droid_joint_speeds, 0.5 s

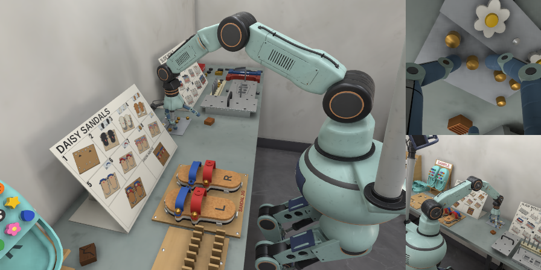R joints 18 52 65 0 54 65, 568 -210 12, -4 -5 -100, 13 -99 4, 92, tips 0 -25 147, 22 12 147, -96 56 128. Torso joints 203. Base. Camera 201 724 587, 21 -81 -54, -97 -24 -1

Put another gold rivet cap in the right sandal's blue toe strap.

[0.00, 0.00, 0.00, 0.00, 0.00, 0.00, 0.44, 0.000, 0.020, 0.000, -0.015, -0.010, 0.000, 0.000, 0.000, 0.000, 0.000, 0.000, 0.000, 0.000]
